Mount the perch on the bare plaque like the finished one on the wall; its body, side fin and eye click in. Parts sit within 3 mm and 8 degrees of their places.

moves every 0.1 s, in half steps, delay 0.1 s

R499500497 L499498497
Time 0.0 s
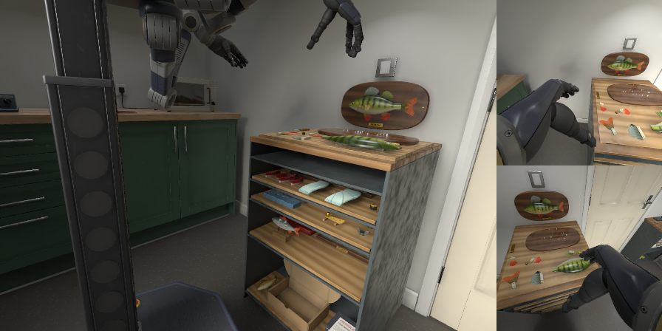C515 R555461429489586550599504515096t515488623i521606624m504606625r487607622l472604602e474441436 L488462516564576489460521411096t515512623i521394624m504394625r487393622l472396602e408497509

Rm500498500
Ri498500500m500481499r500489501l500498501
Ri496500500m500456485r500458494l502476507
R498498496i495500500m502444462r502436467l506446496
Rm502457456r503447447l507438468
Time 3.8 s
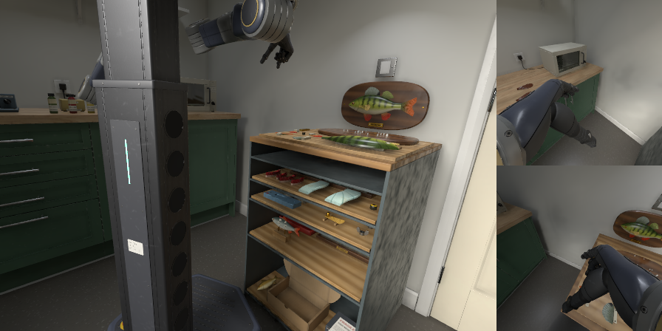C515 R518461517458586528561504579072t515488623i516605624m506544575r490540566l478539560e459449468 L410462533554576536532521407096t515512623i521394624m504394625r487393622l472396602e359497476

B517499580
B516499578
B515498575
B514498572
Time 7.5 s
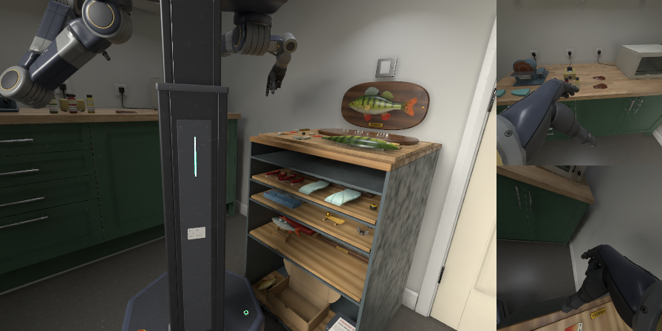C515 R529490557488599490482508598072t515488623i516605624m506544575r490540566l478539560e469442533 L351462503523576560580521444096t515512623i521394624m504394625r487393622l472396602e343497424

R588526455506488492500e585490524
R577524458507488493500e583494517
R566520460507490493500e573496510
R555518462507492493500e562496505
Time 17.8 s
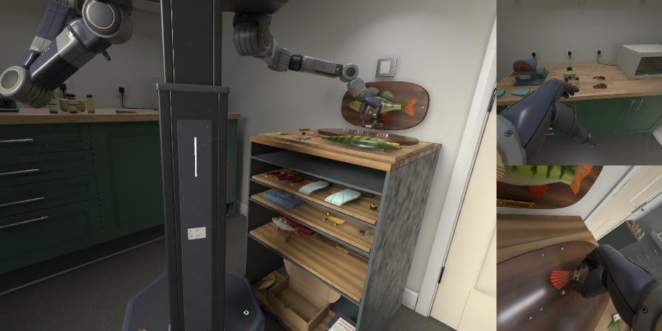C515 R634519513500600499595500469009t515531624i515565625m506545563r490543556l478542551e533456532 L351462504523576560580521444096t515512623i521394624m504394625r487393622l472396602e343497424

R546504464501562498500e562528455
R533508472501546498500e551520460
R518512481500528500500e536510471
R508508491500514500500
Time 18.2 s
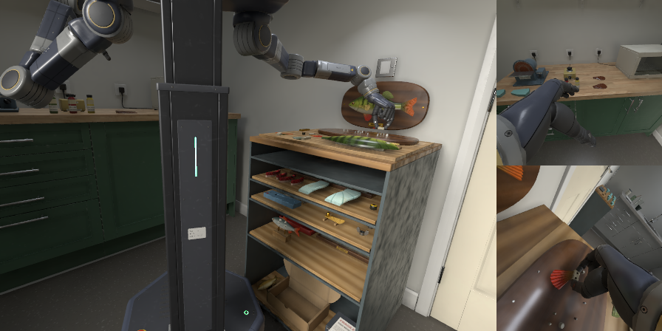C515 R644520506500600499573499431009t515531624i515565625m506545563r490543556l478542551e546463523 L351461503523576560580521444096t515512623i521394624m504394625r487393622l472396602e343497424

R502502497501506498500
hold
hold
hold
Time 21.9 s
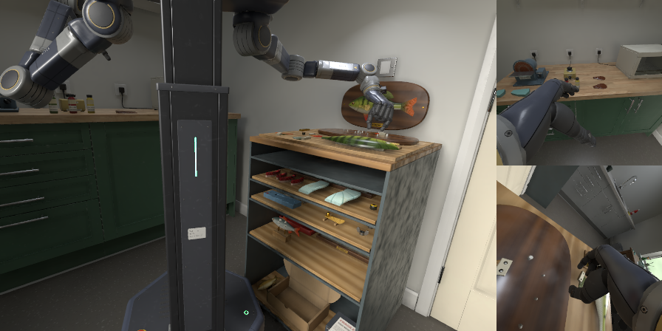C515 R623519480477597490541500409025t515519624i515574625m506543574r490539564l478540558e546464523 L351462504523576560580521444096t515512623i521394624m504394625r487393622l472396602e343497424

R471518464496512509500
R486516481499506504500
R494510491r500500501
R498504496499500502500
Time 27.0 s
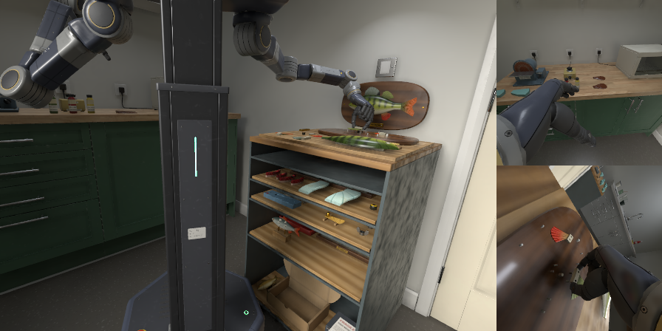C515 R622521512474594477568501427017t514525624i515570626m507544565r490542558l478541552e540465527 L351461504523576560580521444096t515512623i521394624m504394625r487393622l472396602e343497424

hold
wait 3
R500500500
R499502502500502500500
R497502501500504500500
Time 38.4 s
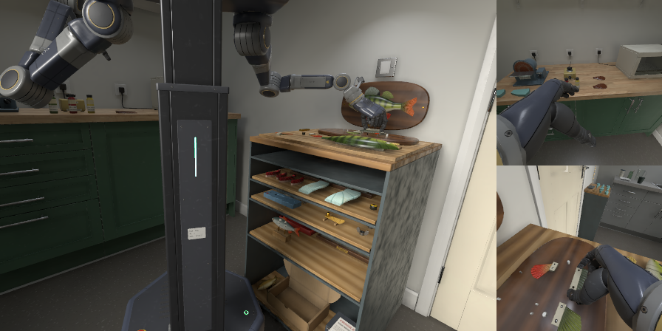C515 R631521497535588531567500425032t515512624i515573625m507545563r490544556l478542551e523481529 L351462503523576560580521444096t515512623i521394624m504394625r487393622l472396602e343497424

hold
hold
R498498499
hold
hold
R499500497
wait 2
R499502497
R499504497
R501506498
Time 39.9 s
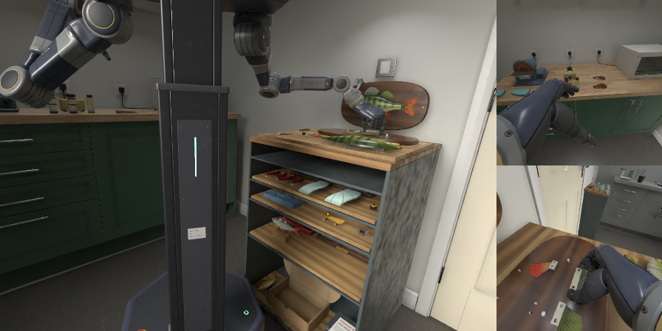C515 R631524497535588531567500425032t515512624i515573625m507545563r490544556l478542551e523482529 L351462503523576560580521444096t515512623i521394624m504394625r487393622l472396602e343497424

R499512497
R499508497
hold
hold
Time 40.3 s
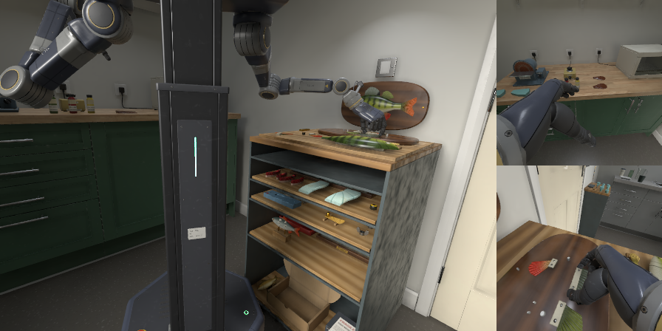C515 R631526496535588531567500425032t516511624i515573625m507545563r490544556l478542551e522483528 L351462503523576560580521444096t515512623i521394624m504394625r487393622l472396602e343497424

hold
Rt501508500i501493499
Rt500501500i500500501
Rt500498500i500502500
Rt500498500i500503500
Rt500497500i500504500
Rt500495500i500510500m500499503r500499502l500499501
Rt499496500i499511500m500500506r500496504l501498505
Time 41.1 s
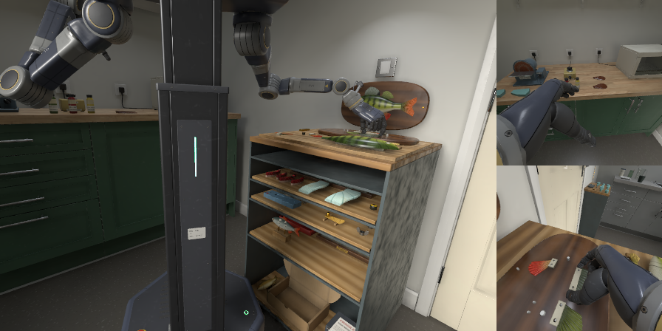C515 R631526496535588531567500425037t516508625i515575625m507545563r490543556l478542551e522483528 L351462503523576560580521444096t515512623i521394624m504394625r487393622l472396602e343497424

Rt499498500i499511500m500498507r500498504l500499504
Rt499501500i499507499m500500506r500499507l501498504
Rt499504500i500503500m500500506r500500507l501499505
Rt500514499i501487499m500501503r500500505
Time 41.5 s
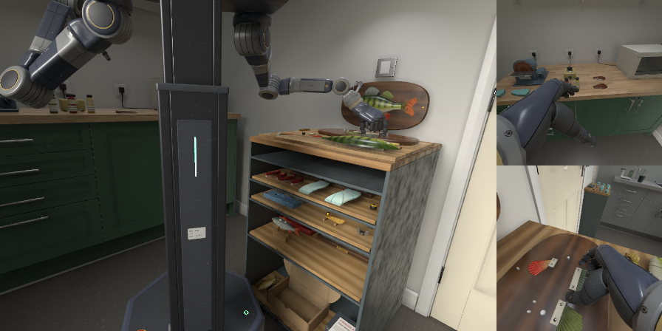C515 R631526496535588531567500425044t516505624i515587625m507543571r490541562l478539555e522483528 L351462503523576560580521444096t515512623i521394624m504394625r487393622l472396602e343497424

Rt502536494i504464493m500500499r500500499l501501501
Rt504555481i507446479m500500497l501501498
Rt503547483i505457482m500500497
R499492497t502542487i504461486m500500497r500500497l501500498
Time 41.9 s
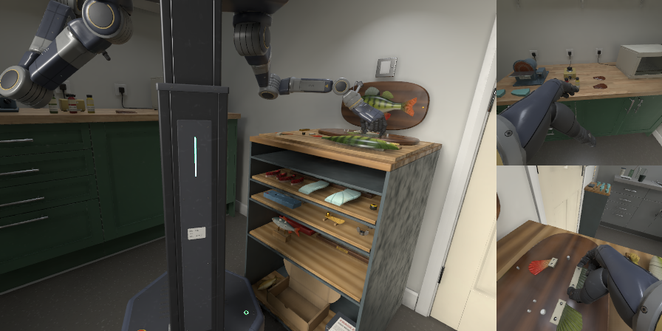C515 R631526497535588531567500426029t516515624i516575624m507544571r490541563l479540557e522483528 L351462503523576560580521444096t515512623i521394624m504394625r487393622l472396602e343497424

R497476498499500502500t501533491i503468490m500500497l500500498e499482509
R476468500495498504500t504541486i503460485m500500497r500500497l500500498e486478514
R440474503491492511500t508558471i507445469m500500497r500500497l500500498
R411484507484490516500t508560468i510443467m500500497l500501498
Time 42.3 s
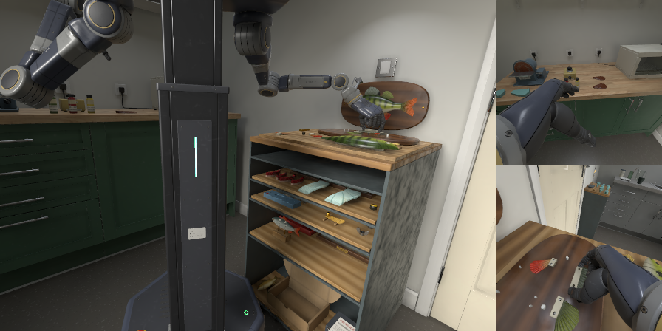C515 R627521497532590530568500426029t515516624i516576625m507544567r490541560l479540555e521480530 L351461503523576560580521444096t515512623i521394624m504394625r487393622l472396602e343497424

R397490510483488518500t509561466i510440463m500500497r500501497l500501498
R391496511482488519500t507552470i511432460m500500497l500501498e413500511
R390500510479488520500t506545473i513426461m500501498l500501498e409498506
R390498510479488520500t504539476i514422464r500501499e405500499
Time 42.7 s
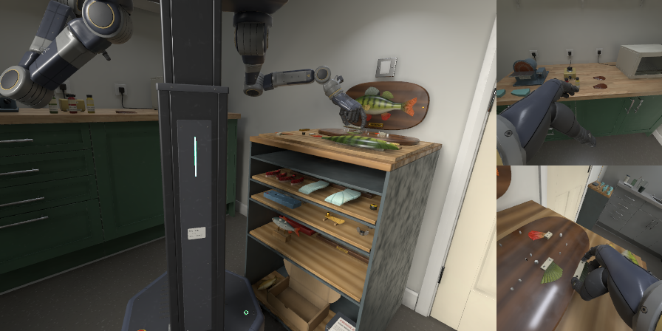C515 R603520499518597519574500432019t518535620i513595621m507544564r490541557l478541552e505480533 L351462504523576560580521444096t515512623i521394624m504394625r487393622l472396602e343497424

R390498510479488520500e400500491
R388500512478486519500e397498481
R388500512478486519500r499501499
R388500512476488518500
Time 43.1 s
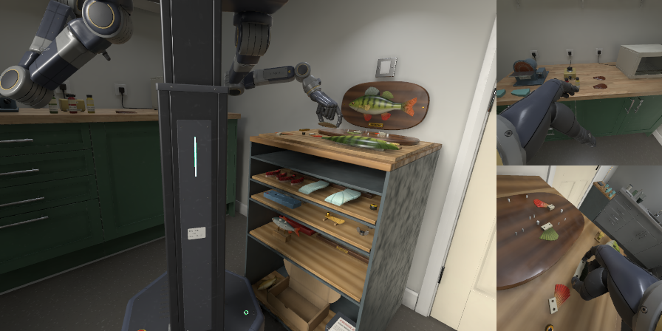C515 R579520501503600504580500440019t518536620i512595620m507545563r490542556l478541551e483481531 L351462503523576560580521444096t515512623i521394624m504394625r487393622l472396602e343497424

R388500512476488518500
R388500512476488518500e401490446
R388502512476488518500e406484439
R393502512477488516500t503539476i514421465e415486433
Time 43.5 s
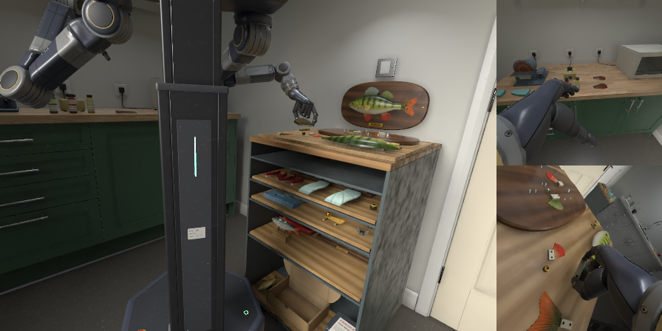C515 R553520503492599486585500448019t518536620i512595620m507545563r490543556l478541551e460480520 L351462503523576560580521444096t515512623i521394624m504394625r487393622l472396602e343497424

R401504511478490514500e431490434
R421508510483492510500e448490445
R449514507488494507500e470494463
R473514504492496504500
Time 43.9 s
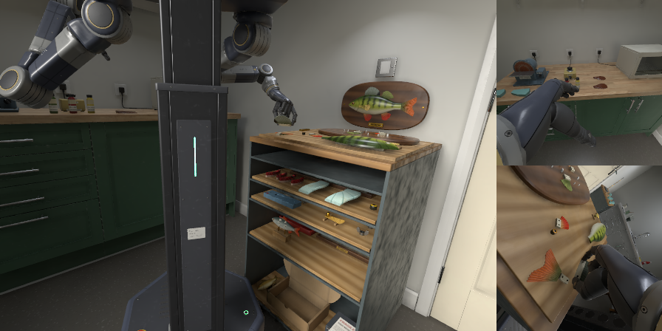C515 R534521504486595472589500454019t516536621i513595620m507545563r490543556l478541551e445478506 L351462503523576560580521444096t515512623i521394624m504394625r487393622l472396602e343497424

R490510501
hold
R503502499501500503500
R503500499
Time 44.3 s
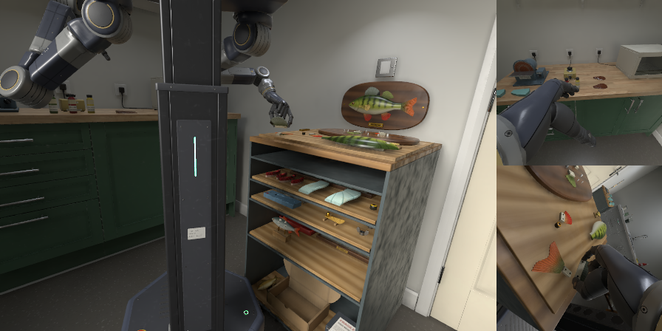C515 R531523505485594469589500455019t515536621i513596620m507545563r490543556l478541551e442478502 L351462503523576560580521444096t515512623i521394624m504394625r487393622l472396602e343497424

Rt504539475i512420464
hold
hold
hold
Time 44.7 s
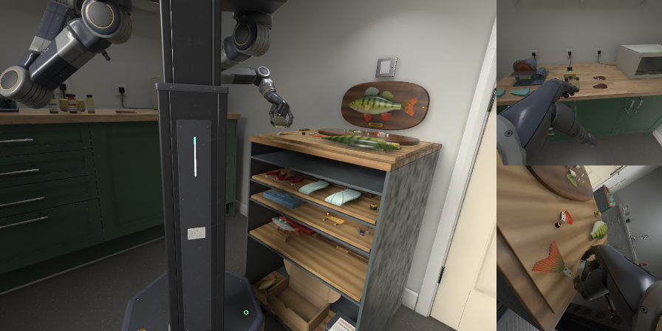C515 R531523505484594469589500455019t512536620i516596620m507545563r490543556l478541551e443478503 L351462503523576560580521444096t515512623i521394624m504394625r487393622l472396602e343497424

hold
R504500498
hold
Rt511538475
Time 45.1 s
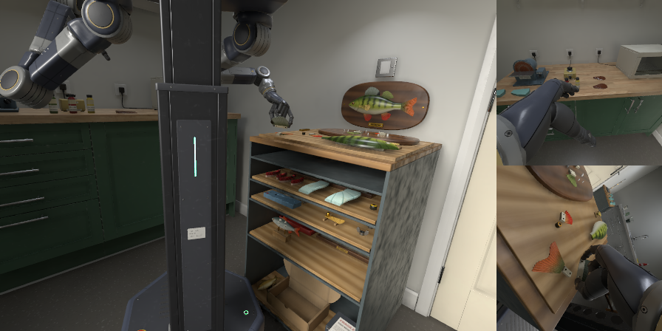C515 R531523505484594469589500455019t510537620i517596620m507545563r490543556l478541551e443478503 L351462503523576560580521444096t515512623i521394624m504394625r487393622l472396602e343497424

hold
R503500499
R503502499t510537477i509423470m500500499
R509510497t508531483i507427477m500501499r500501499l500501499
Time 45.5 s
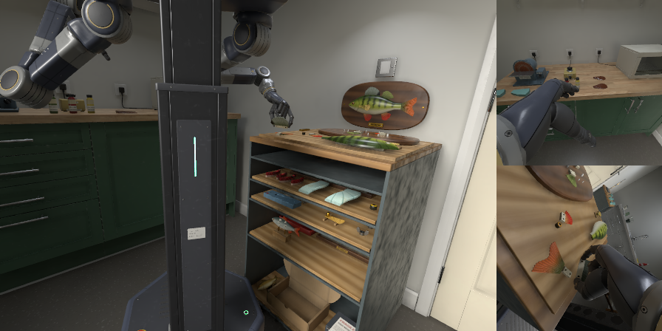C515 R531523505484594469589500455019t512536620i517596620m507545563r490543556l478541551e443478503 L351462503523576560580521444096t515512623i521394624m504394625r487393622l472396602e343497424

R515522496t506525488i506433484m500501498
R515530496t504519492i506439489
R511530495t502512496i505446494r500501499
R507524497t502508498i504457497
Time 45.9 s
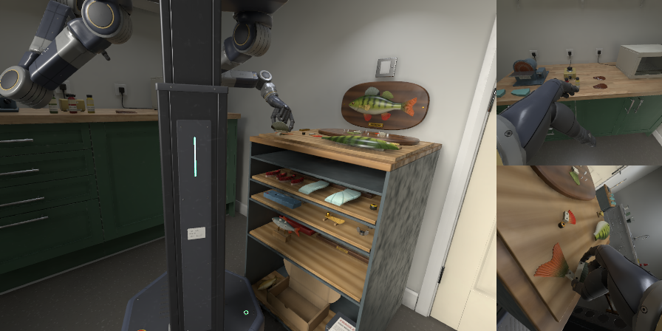C515 R534528504484594469589500455023t515529623i515589623m507546561r490543555l478542550e444480504 L351462503523576560580521444096t515512623i521394624m504394625r487393622l472396602e343497424

R501518498500500500500t502510497i503464496m500500501
R500512500t504515497i502472496r500500501
Rt501513497i500488497
Rt500505499i499498500
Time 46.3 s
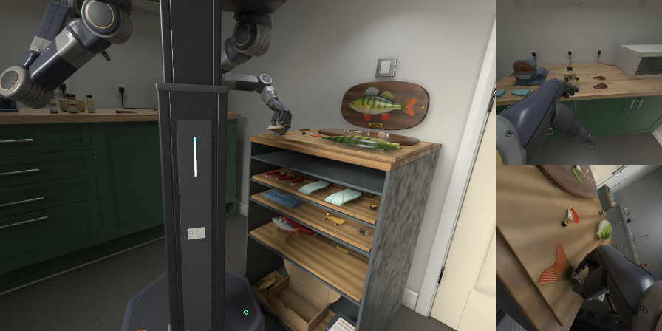C515 R534530504485594469589500455004t515532622i517557622m507546562r490544555l478542550e445482503 L351462503523576560580521444096t515512623i521394624m504394625r487393622l472396602e343497424

hold
Rt501505499i500496499l501499501
R501502498t501507499i501493499
Rt501503500i500496500
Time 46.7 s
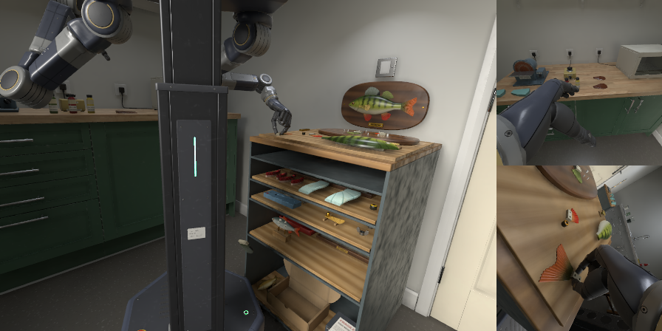C515 R534530504485594469589500455004t515533622i516558623m507546562r490544556l478542550e445482503 L351462503523576560580521444096t515512623i521394624m504394625r487393622l472396602e343497424

Rt501504499i501495499
R503494499t501506499i501494498m500499501
R504476498t501508498i501492497r500499500
R516460501500494500500t501503499i501496499e502482518
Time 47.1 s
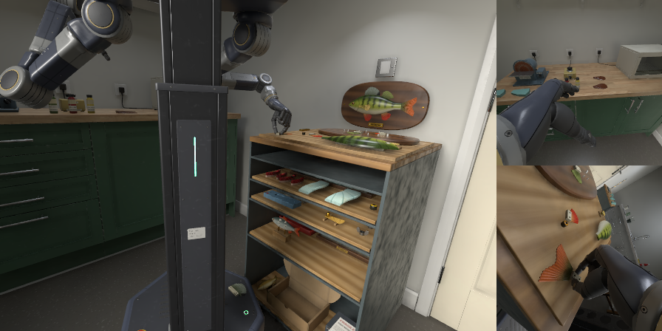C515 R534529504485594469589500455004t515533623i516558623m507545562r490544556l478542551e445482503 L351462503523576560580521444096t515512623i521394624m504394625r487393622l472396602e343497424

R538452511500484500500t500502500i500498500
R564456519500474500500m500500501r500500501l500500501
R587472525500464500500i500497500m500500502
R603488530500458500500t501504499e559502556
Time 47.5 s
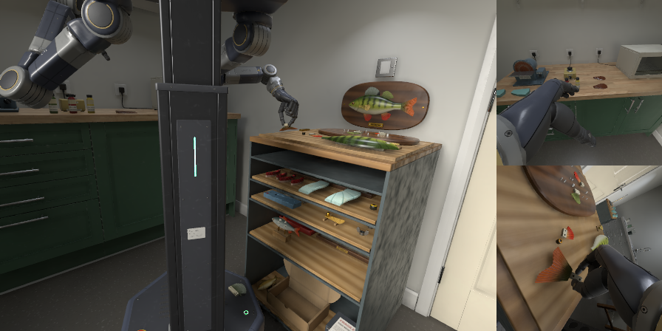C515 R544520507489594467595500469002t515533623i516557624m507545563r490543557l478541551e449479510 L351462503523576560580521444096t515512623i521394624m504394625r487393622l472396602e343497424

R609498532500456500500t501504499i501496499m500500501e567500557
R610502533503454499500t500498502i499503502m499499508r500497507l501498506e572500554
R610502533503454499500t500499502i500501502m499499510r500497509l501498508e579500551
R609500532501454498500t499500502i499501502l501498507e585496545
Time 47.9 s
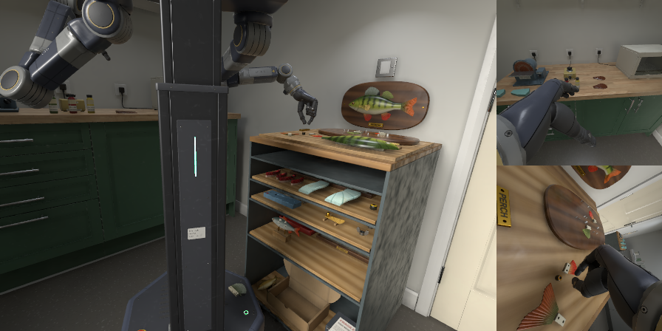C515 R568519515500594466600501501000t515535624i516556625m506544568r490541561l478540555e463479523 L351462503523576560580521444096t515512623i521394624m504394625r487393622l472396602e343497424

R609500532501454498500t500505500i501496500e591496540
R581502523501466498500t500506500i501494500e570498525
R535502509501484498500t500506500
Rt500505500
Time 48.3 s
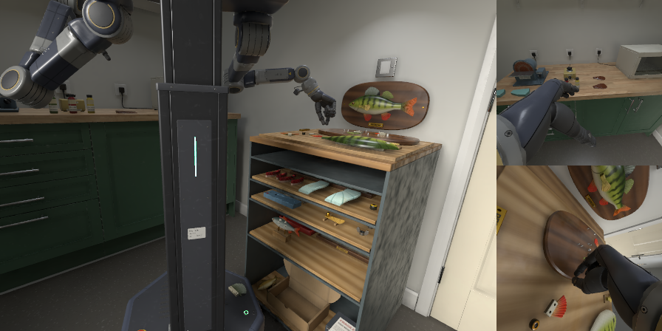C515 R588519520509594466596501529000t515539625i517553626m506544574r490540566l479539560e482478531 L351461504523576560580521444096t515512623i521394624m504394625r487393622l472396602e343497424

Rt500504499i500495499
R498500499t501509496i501489496m500500498r500500498l500501498
Rt501505498i501493498m500500497r500500497l500500497
Rt500505499i500497499r500500497
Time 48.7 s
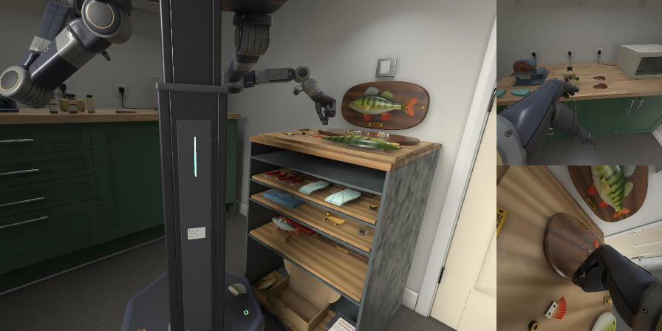C515 R587519521510594467596500529000t515540625i517550625m506544573r490540565l479539559e482478531 L351462503523576560580521444096t515512623i521394624m504394625r487393622l472396602e343497424

Rt500504499i500501500r500501498l500500499
Rt500505499i500499500r500501500
Rt500504499i501500500m500500501r500500501l500500501
Rr500500502
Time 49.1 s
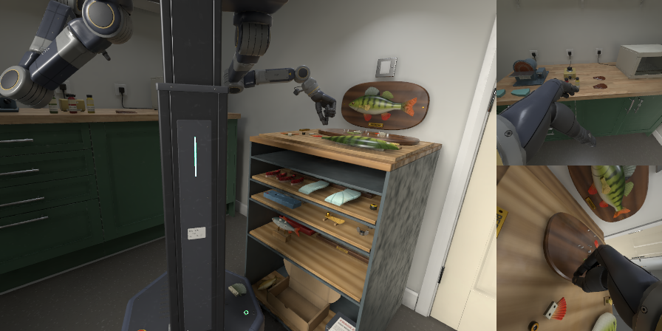C515 R587519521510594467596500529000t514539625i517551625m506544571r490541563l478539557e482478531 L351462503523576560580521444096t515512623i521394624m504394625r487393622l472396602e343497424

Rt501506498i501495498m501500500r499500500
R496498495500502500500i500495498r500500499l501500499
R479494488500506500500t500499499i499501500r500500499l501500500
R455494482500512500500t500490500i498510501m500500502r500500502l500500501
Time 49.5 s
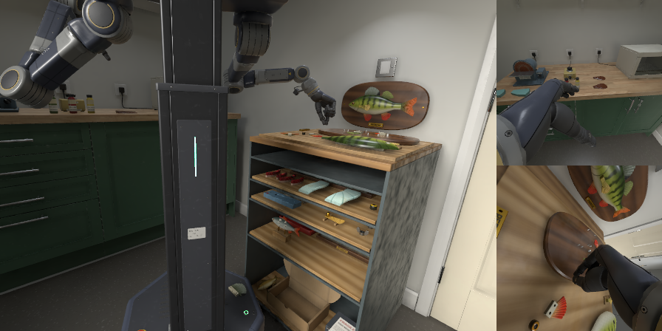C515 R586519520510594467596500528000t515541624i517552626m507544572r490540563l479539557e482478531 L351462503523576560580521444096t515512623i521394624m504394625r487393622l472396602e343497424

R424496470500520500500t500486500i498515500r500500502l500500502
R401498460500526500500r500500502e406498456
R388498456502530501500r500500501
R383500455501532503500
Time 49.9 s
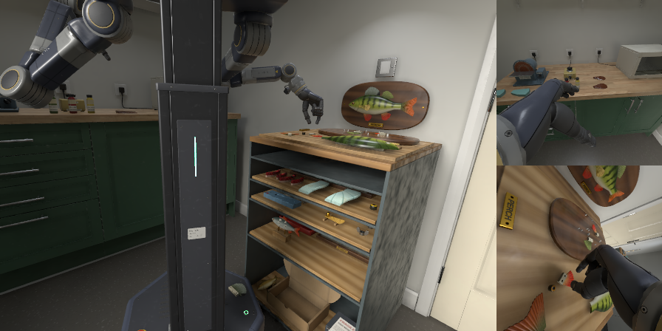C515 R568518513505594466599499513011t514528624i515566626m507544574r490540565l479539559e467479525 L351462504523576560580521444096t515512623i521394624m504394625r487393622l472396602e343497424

R389502454499532502500
R403504459499528502500e422492426
R432510471499520502500e448490445
R461514483499512502500
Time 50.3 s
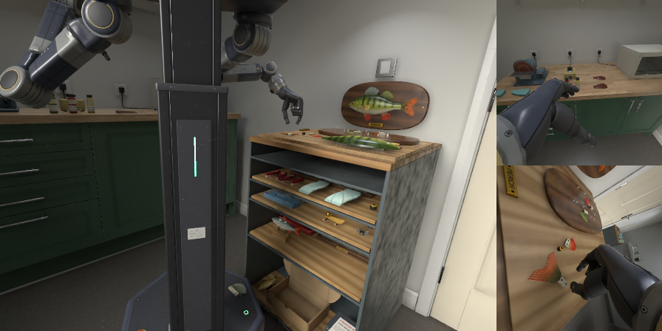C515 R545518504498594466600499491013t515527624i515567626m507544574r490540566l479539559e447479508 L351462503523576560580521444096t515512623i521394624m504394625r487393622l472396602e343497424

R482512491499506502500
R495506497
R500502500501502503500
hold
